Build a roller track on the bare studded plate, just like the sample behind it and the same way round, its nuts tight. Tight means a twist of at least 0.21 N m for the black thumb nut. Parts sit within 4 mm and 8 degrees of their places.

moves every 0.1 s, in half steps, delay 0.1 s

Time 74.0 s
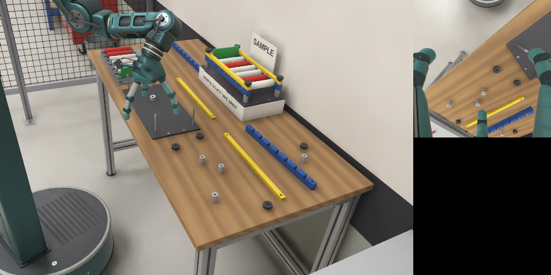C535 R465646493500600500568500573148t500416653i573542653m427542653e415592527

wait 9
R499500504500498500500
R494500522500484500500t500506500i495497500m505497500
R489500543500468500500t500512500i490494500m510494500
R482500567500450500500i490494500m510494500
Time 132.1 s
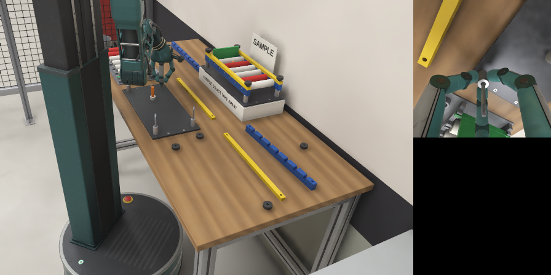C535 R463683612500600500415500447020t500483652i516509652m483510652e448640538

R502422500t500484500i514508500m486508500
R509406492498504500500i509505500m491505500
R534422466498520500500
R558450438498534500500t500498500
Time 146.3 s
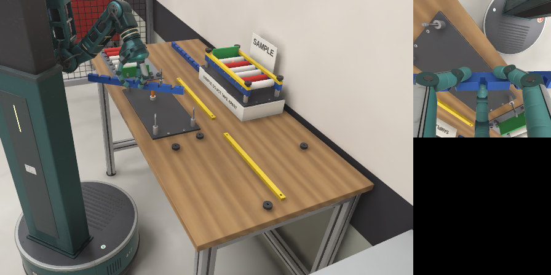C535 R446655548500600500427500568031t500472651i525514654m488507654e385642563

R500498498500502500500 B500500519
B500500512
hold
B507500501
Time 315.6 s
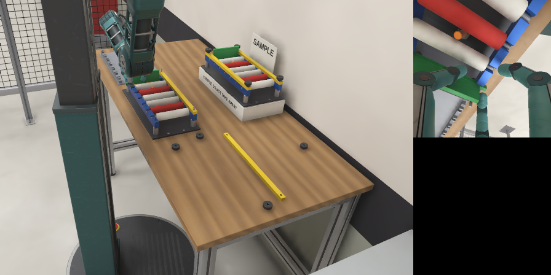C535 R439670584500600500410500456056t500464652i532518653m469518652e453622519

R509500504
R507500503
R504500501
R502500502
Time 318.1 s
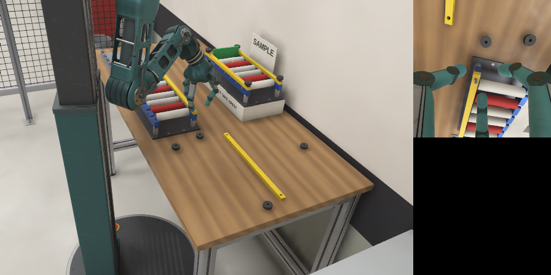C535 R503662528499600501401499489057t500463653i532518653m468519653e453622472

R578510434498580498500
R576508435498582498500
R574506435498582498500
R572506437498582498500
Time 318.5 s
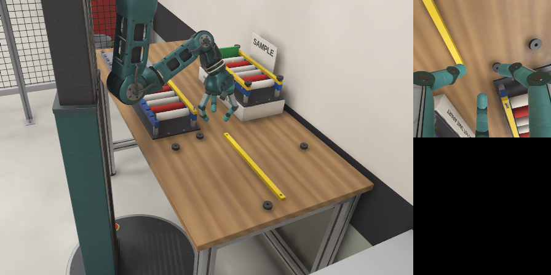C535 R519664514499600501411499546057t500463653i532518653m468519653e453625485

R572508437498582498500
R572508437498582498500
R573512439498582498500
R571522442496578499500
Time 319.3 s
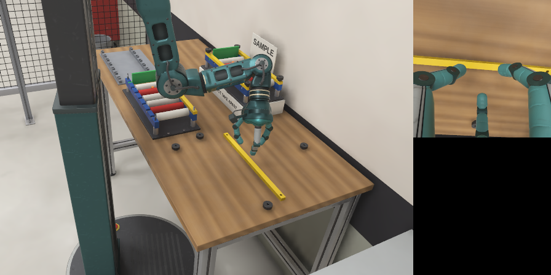C535 R547675489499600501501499600057t500463653i532518653m468519653e483625497

R500536500
R498512502
hold
hold
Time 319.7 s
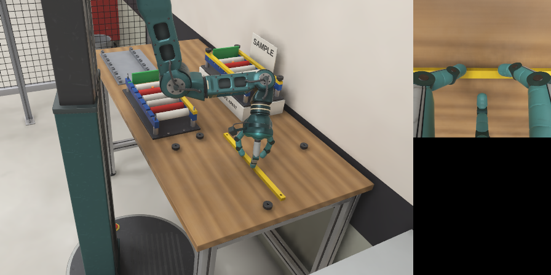C535 R548684487500600500506500600057t500463653i532518653m468519653e484625497

Rt500498500i502501500m509495500
Rm508496501
Rm508496501
Rm509495500
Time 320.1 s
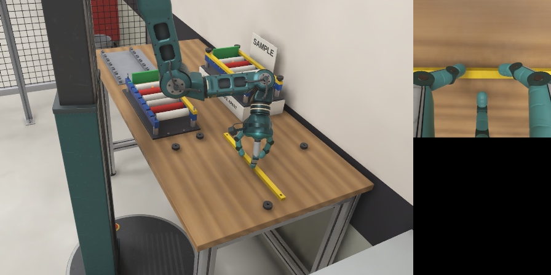C535 R548684488500600500506500600055t500462653i533519653m473516653e484625497

Rm507496499
hold
hold
hold
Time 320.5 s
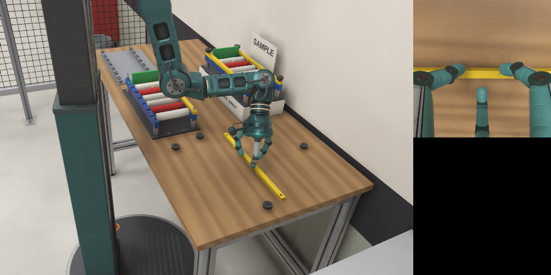C535 R548684488500600500506500600050t500461653i534519653m481511653e484625497

hold
R500504500
R500512502
R500520502
R500524500
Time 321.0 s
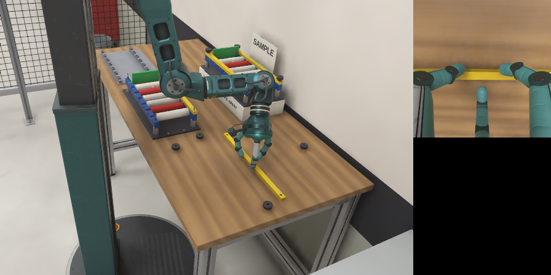C535 R548686488500600500506500600050t500461653i534519653m481511652e484625497

R500518500
hold
hold
hold
Rt500509500i492495500m506496501
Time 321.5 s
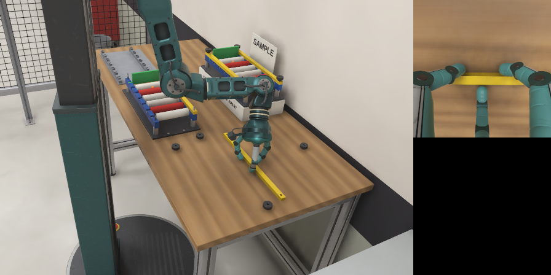C535 R548689488500600500506500600050t500461653i534519653m481511652e484625497

hold
Rt500508500i492495500m506496501
Rm506496500
Rm506496500
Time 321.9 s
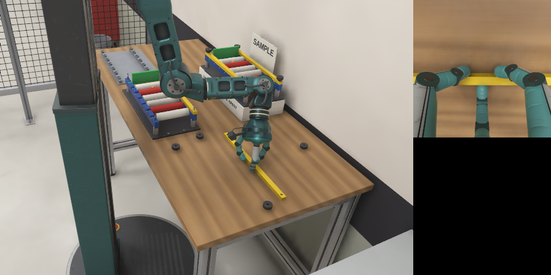C535 R548688488500600500506500600035t500470653i526515653m486508654e484625497

Rt500502500m507496500
Rt500503499i498499499m509495498
Rt500504499m512493495
R496504499500502502500t500504498i497498498m512493493
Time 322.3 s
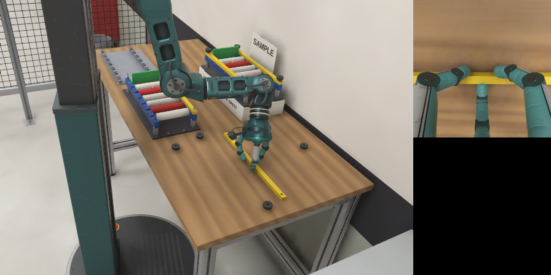C535 R549688488501600500506500600033t500470653i526515653m488507656e484625497

Rt500505498i496498498m511494494
Rm509495495
hold
R500498500
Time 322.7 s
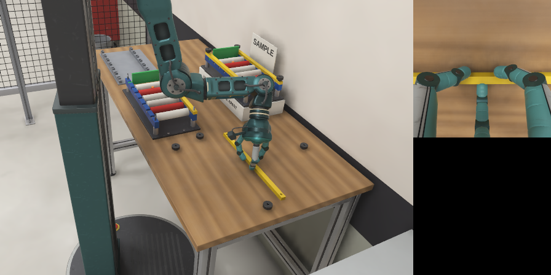C535 R548688488500600500507500600032t500471652i526515652m488507655e484625497

R500474500
R502442502
R498414502500498500500t500500501i499500501m504498497
R490398508500490500500
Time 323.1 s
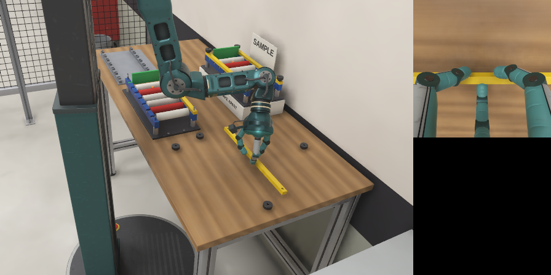C535 R548680488500600500507500600032t500471652i526515652m488507655e484625497

R463410526500466500500t500500501
R434432545500442500500i498499500m507496495
R418458557500428500500t500502499i497498499m509495494
R413476560500422502500i496498499m511493493
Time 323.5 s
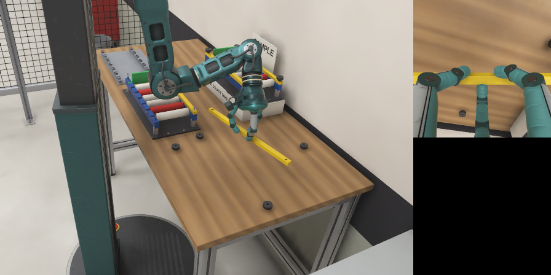C535 R539662495501600500477500597033t500470653i526515653m488507654e476626497

R411488560500422502500
R413492562500422500500
R415492561500420500500i499500499m505497499
R413492562500420502500t500502499i499499498m508496498
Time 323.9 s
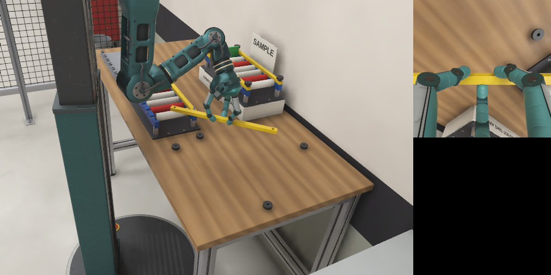C535 R520659508501600499428502569032t500470653i526515653m488507653e457626489

R413492562502422502500t500503498
R415492561502422502500i498499497m510494496
R418492557503426503500t500503498i497498498m512493494
R422492554503430503500t500504499i496498499m513492492
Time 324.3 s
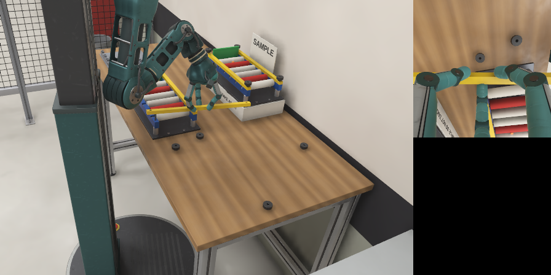C535 R502657521501600499402502518032t500471652i526515651m488507655e452622473

R425494553500432502500
R427494552500434502500
R426492555500432502500t500500501i499499502m503498498
R422492558501430504500m505497496
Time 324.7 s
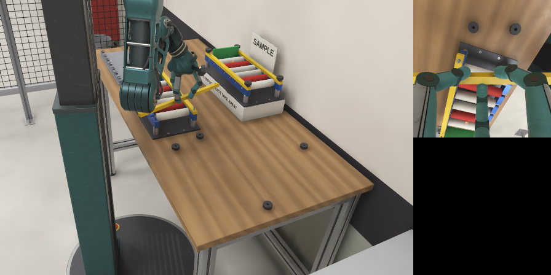C535 R486656532501600499405501469032t500471652i526515652m489507654e463621465

R417492559501428504500t500501501i498499502m507496495
R415492559500424502500t500502501i497498501m509495494
R413492562500422502500i496498500m512493493
R412494564501422504500t500503499i496498498m513493493
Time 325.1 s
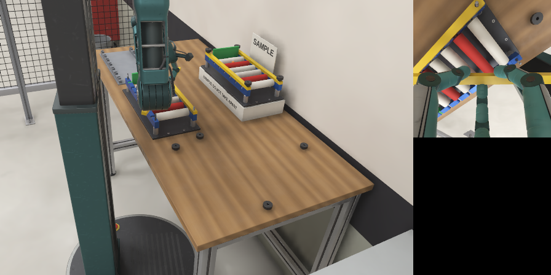C535 R469654544501600499435500424033t500470654i526515654m488507653e472623472

R412506564501422504500
R418520558500426502500
R439536542500446502500
R464544524502470502500
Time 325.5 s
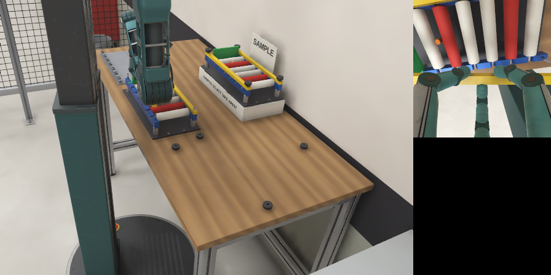C535 R451656557501600499484499401032t500470653i526515653m488507653e471626483

R486530509503486503500
R496512501
R500502500500500502500
hold
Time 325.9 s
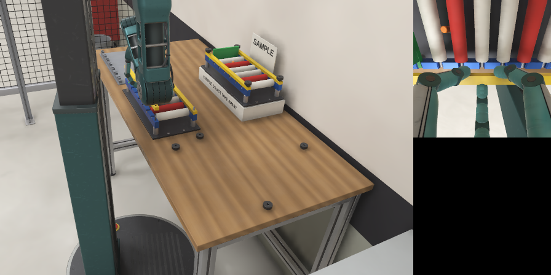C535 R448661558500600500493500400032t500470653i526515653m488507653e471626484

hold
R500510500502500498500
R502518498
R502518498502500498500
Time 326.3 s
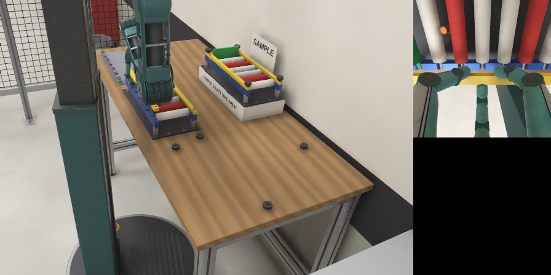C535 R448663558501600500493500400032t500470653i526515653m488507653e471626483

R502510500
R500506500
R500502500
hold
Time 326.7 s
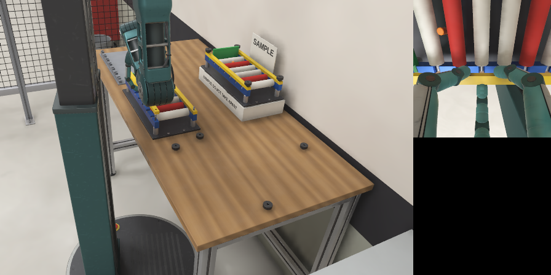C535 R449665558502600501493501400032t500470653i526515653m488507653e472625482

hold
R500500498503500493500
R498500498508500488500
R498502498
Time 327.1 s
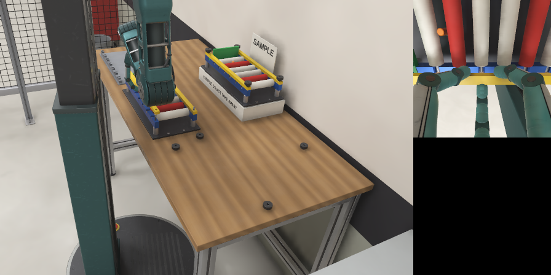C535 R449665558505600502493503400032t500470653i526515653m488507653e472625482

R500504500
R500504500
R500504500
R500506500
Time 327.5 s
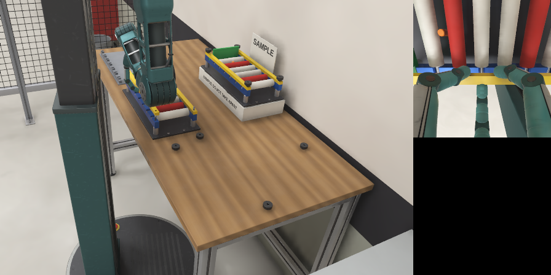C535 R448666558507600504493505400032t500470653i526515653m488507653e473625482

R500508500
hold
hold
hold
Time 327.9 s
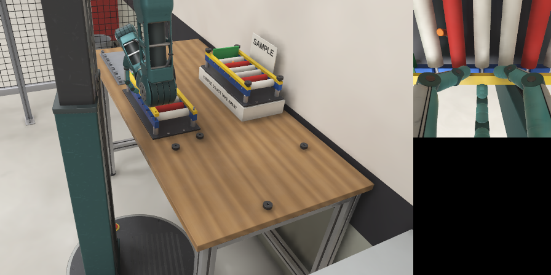C535 R448667558507600504493505400032t500470653i526515653m488507653e473625481

R502506500
R502514500
R500514498
R500512500t500501499i499500499m505497499
Rt500501498i499500498m507496499
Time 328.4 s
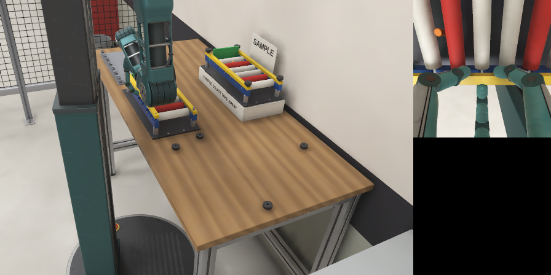C535 R448669558507600504493505400032t500470653i526515653m488507653e474625481

Rt500502497i499500497m508495498
Rm510494497
R502504500i498499498m512493494
Rt500503500i497498500m513492492
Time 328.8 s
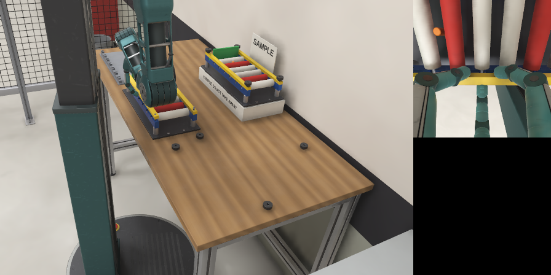C535 R448670558507600504493505400032t500470651i526515651m488507655e474625481

R502502500
R500500500
Rt500501502i499500502m503498498
R498502498i499499502m505497496
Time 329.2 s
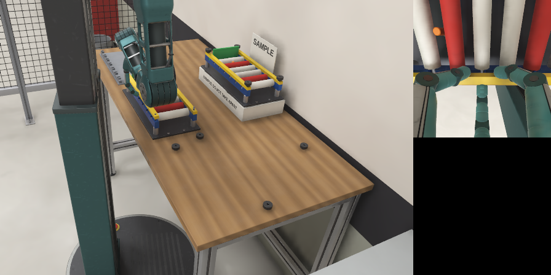C535 R448670558507600504493505400032t500470652i526515652m489507654e474625481

Rt500502502i498499502m507496495
R498504498i497498501m510494494
Rt500503499i496498500m513493493
R500506500t500503497i496498498m512493494
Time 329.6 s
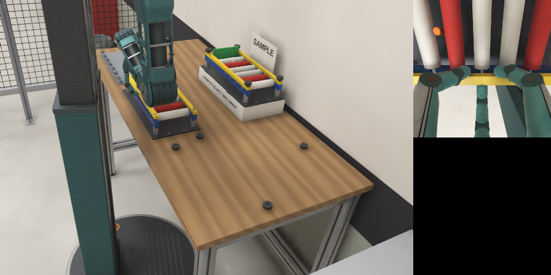C535 R448670558507600505493505400032t500470654i526515654m488507653e474625481

hold
hold
hold
hold
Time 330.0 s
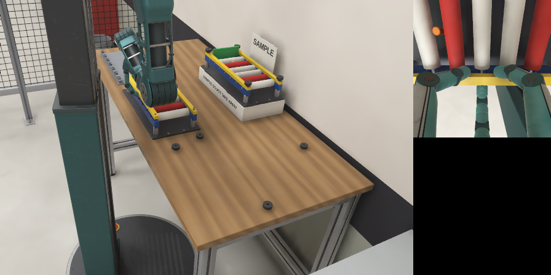C535 R448670558507600504493505400032t500470652i526515653m489507653e474625481

R500502500t500501500i499500499m503498499
Rm505497499
R498502500500498500500t500501501i498499498m508496499
R498502498t500502501i498499498
R498504498t500503501i497498498m510494497
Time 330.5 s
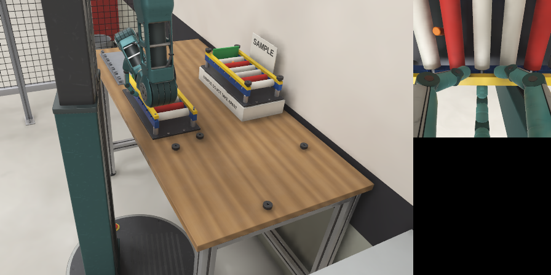C535 R448670558507600504494505400033t500470653i526515653m488507654e474625481

Rt500504499i496498498m512493494
R498506498
R500508500
hold
Rt500500499i499499501m503498497
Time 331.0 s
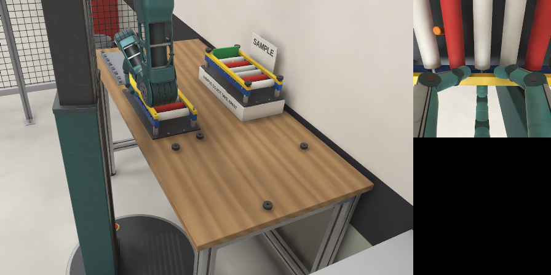C535 R448670558507600505494505400032t500471653i526515652m489506655e474625481

Ri498499502m502499497
Rt500501498
Rt500502498i497498502m505497496
R498508498t500503498i497498500m509495494
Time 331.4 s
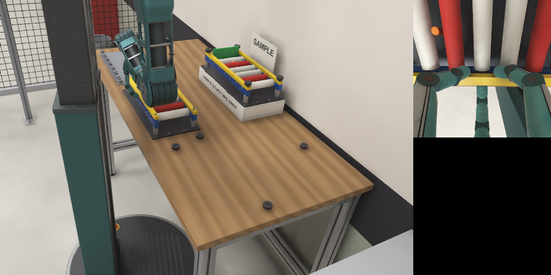C535 R448671558507600504494505400033t500470652i526515653m487507654e474625481

R498514498t500504499i497498499m512493493
R498510498
hold
Rt500501502i500500498m505497500
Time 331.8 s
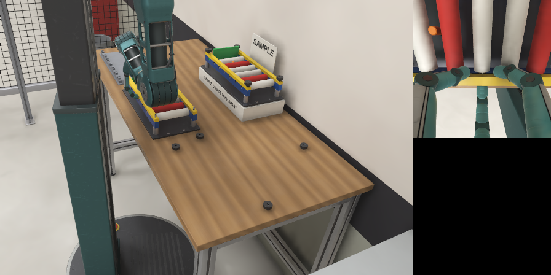C535 R448673558507600504494505400032t500470652i525515654m488507653e474625481

Rt500502502i502501498m507496500
Rm505497499
Rt500501499i500500501m502499498
R500500500t500500498m500500498
Rt500499498m499501498
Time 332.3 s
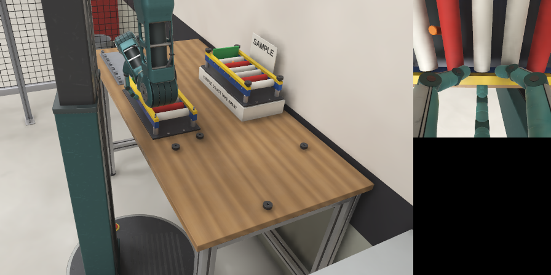C535 R448673558507600505494505400034t500470654i528516653m488507655e474625480

R498494500t500498499i501500501m499501499
R500474500t500497500i502501500m498501499
R510454500500504500500t500496500i503502500m497501500
R542448497500518500500t500498500i501501499m496502500
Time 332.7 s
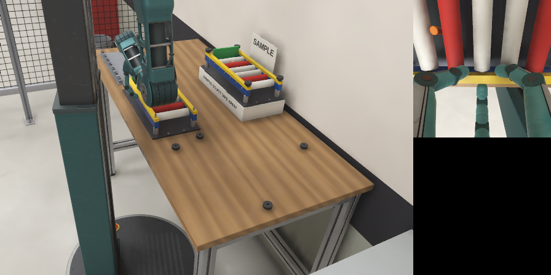C535 R448670558507600504494505400037t500468652i528516654m486508653e474625481

R579456495502532502500t500499500i499499499m493504500
R605478492502544502500t500502500m489506500
R617500491502550502500t500503500i498499499
R618514489502554502500t500504500i498499499
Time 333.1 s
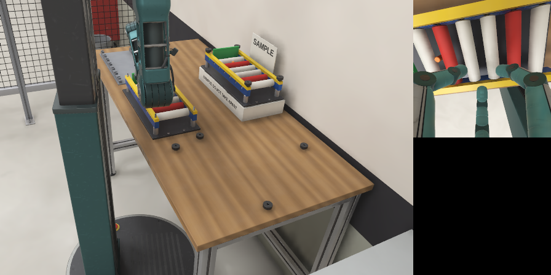C535 R462662557506600504473506404044t500466652i528516653m480512653e471625477

R620518488502554502500
R620520486502552502500
R619520484500550502500m500500499
R619518483500548500500
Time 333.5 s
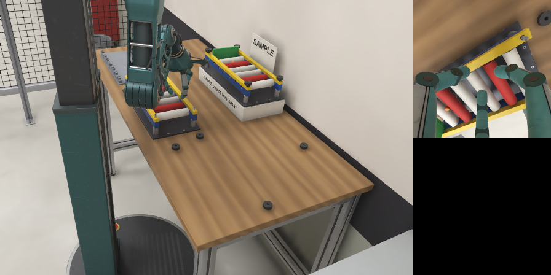C535 R488665555504600504438506422045t500470652i527515652m474515653e463624476

R621518480500546500500
R620520476500544500500
R617520473500542500500
R616518469500538500500
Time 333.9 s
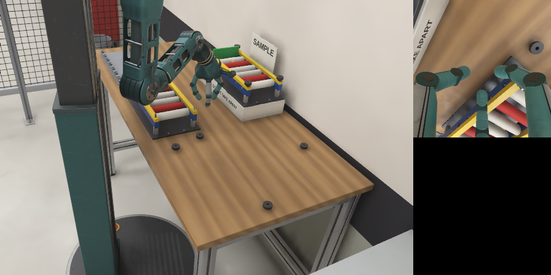C535 R513669550503600503415504447044t500470652i527515652m474515652e461626486

R618518466500536500500
R615518463500532498500
R614518459500530498500
R614518457498528500500
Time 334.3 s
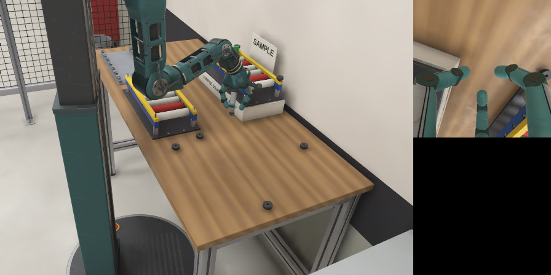C535 R538673543502600502404503471044t500470652i527515652m474515652e468626496

R613520455498528500500
R610518452498526500500
R609518448498524498500
R609518446498520498500
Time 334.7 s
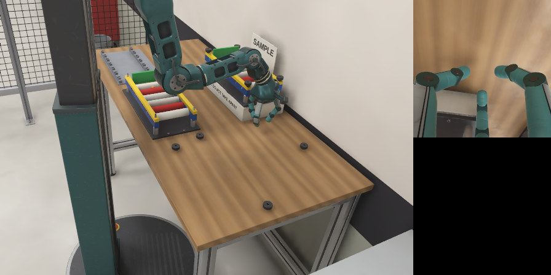C535 R561677533501600501400501492044t500470652i527515652m474515652e484624503

R607518446500520500500
R603516447500518500500
R597516448498516498500
R581514458498512498500
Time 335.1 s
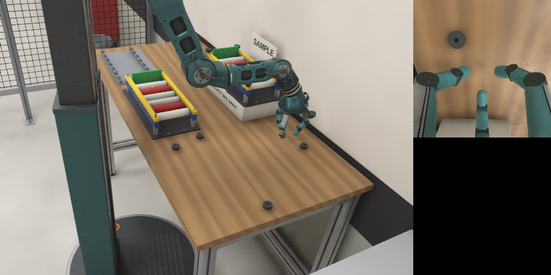C535 R584681521500600501400500506044t500470652i527515652m474515652e503618505

R559508469500508498500
R531504483500504498500
hold
R500500502
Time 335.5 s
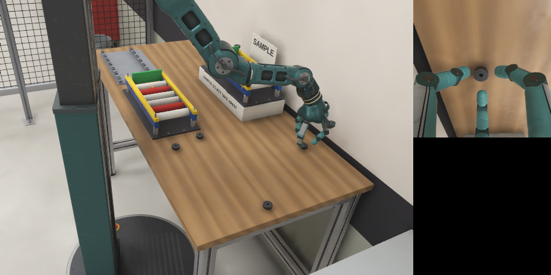C535 R597683514500600500401500513044t500470652i527515652m474515652e516610504

hold
Rt500502500i498499500m502499500
R500508502t500505500i496498500m504498500
R501514504i496498500
